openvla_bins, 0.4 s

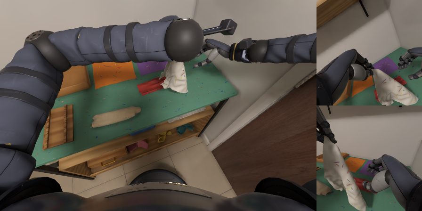R 150 -190 572, -71 41 58, -36 -91 20, 31, tips 15 24 124, 21 69 125, 4 70 125, -13 70 122, -28 71 109. L 48 -205 457, 6 9 99, 23 97 -11, 0, tips 15 -42 125, 21 -53 126, 3 -45 125, -12 -47 122, -28 -49 109. Base. Head 0 58. Camera 1407, 0 -53 -85

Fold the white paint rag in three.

147 125 133 117 123 127 132 128 120 128 128 135 128 128 135 128 128 136 128 128 136 128 128 128 128 128 128 128 0 128 128 128 128 128 128 128 128 128 128 128 128 128 128 128 128 128 128 128 128
